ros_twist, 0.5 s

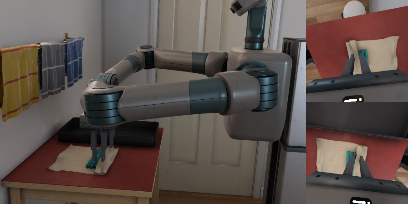R 588 -91 42, 0 -1 -100, -100 0 0, 21. L 585 55 42, 0 -1 -100, 100 0 0, 21. Base. Camera 272 1220 539, 10 -97 -23, -99 -11 3

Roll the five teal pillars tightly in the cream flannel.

right_twist: {linear: {x: 0.003, y: -0.001, z: -0.019}, angular: {x: 0.00, y: 0.00, z: 0.00}}
right_gripper: {position: 0.021}
left_twist: {linear: {x: 0.006, y: 0.000, z: -0.019}, angular: {x: 0.01, y: -0.01, z: 0.00}}
left_gripper: {position: 0.021}
cmd_vel: {linear: {x: 0.000, y: 0.000}, angular: {z: 0.000}}
